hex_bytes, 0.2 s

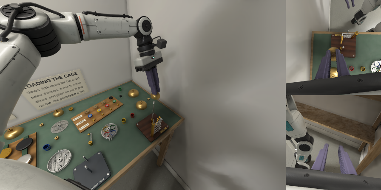R 213 659 18, -78 46 44, 49 0 87, 30. L 62 292 386, 25 94 -21, -66 1 -75, 15. Base. Camera 1361, 0 64 77, 100 0 0

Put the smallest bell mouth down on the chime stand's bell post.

800800800800800800C437CD90D7307717FC962FFF800800800
